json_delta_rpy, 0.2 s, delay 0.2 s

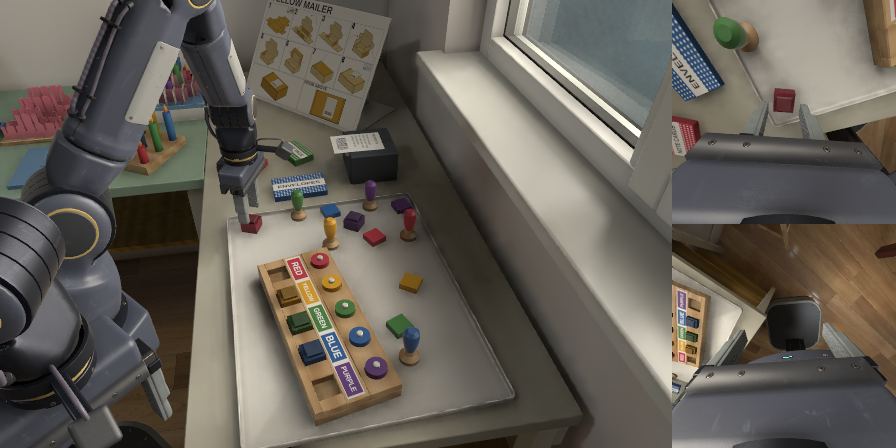R 373 57 251, 0 0 -100, 0 -100 0, 110. L 7 537 54, 0 0 -100, 43 -90 0, 44. Base. Camera 680 20 688, -50 59 -63, 77 64 -2

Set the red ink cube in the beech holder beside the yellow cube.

{"left": {"position": {"x": -0.1, "y": -0.3, "z": -3.5}, "grip": 0.25}}
